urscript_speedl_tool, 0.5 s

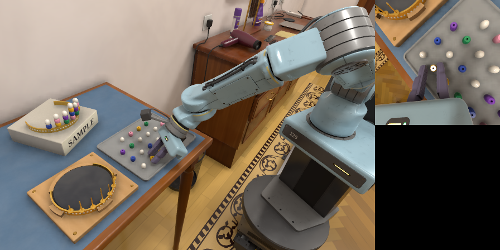R -47 484 481, -58 77 -26, -41 0 91, 20. Camera 1289, 6 61 79, 99 -10 0

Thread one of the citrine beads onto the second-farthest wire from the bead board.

speedl(in_tool([0.000, 0.000, 0.006, 0.00, 0.00, 0.00]), a=5)
rq_move(226)
